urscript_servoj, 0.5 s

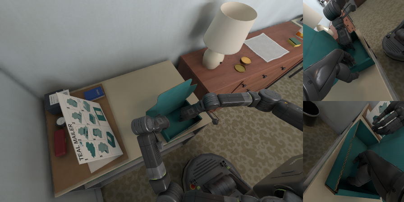R joints 76 0 -80 72 68 -61 -18, 498 154 822, 17 -13 -98, 11 99 -11, 34, tips 15 13 124, 15 81 126, 6 44 74, -10 40 66, -22 39 59. L joints 51 50 -21 81 92 -102 -64, 482 347 903, 0 0 -100, -12 99 0, 26, tips 15 -26 124, 21 -67 125, 4 -67 125, -13 -68 121, -28 -70 109. Torso joints 243. Base. Camera 308 523 1629, 43 -25 -87, -45 -89 4
servoj([1.3298, 0.0008, -1.3979, 1.2549, 1.1908, -1.0646, -0.3135]) # right
rq_move(165) # right
set_thumb([0.015, 0.013, 0.124]) # right
set_index([0.015, 0.081, 0.126]) # right
set_middle([0.006, 0.044, 0.074]) # right
set_ring([-0.010, 0.040, 0.066]) # right
set_little([-0.022, 0.039, 0.059]) # right
servoj([0.8971, 0.8712, -0.3663, 1.4138, 1.6115, -1.7716, -1.1229]) # left
rq_move(186) # left
set_thumb([0.015, -0.026, 0.124]) # left
set_index([0.021, -0.067, 0.125]) # left
set_middle([0.004, -0.067, 0.125]) # left
set_ring([-0.013, -0.068, 0.121]) # left
set_little([-0.028, -0.070, 0.109]) # left
set_torso([0.243])
set_base([0.000, 0.000, 0.0000])

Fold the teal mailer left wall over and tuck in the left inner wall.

servoj([1.3252, -0.0137, -1.4125, 1.2291, 1.1924, -1.0762, -0.3219]) # right
rq_move(155) # right
set_thumb([0.014, 0.013, 0.124]) # right
set_index([0.017, 0.089, 0.126]) # right
set_ring([-0.010, 0.040, 0.065]) # right
set_little([-0.021, 0.039, 0.059]) # right
servoj([0.8592, 0.8690, -0.3660, 1.4004, 1.5999, -1.7419, -1.1599]) # left
set_thumb([0.015, -0.027, 0.124]) # left
set_middle([0.004, -0.067, 0.126]) # left
set_base([0.000, 0.000, -0.0006])
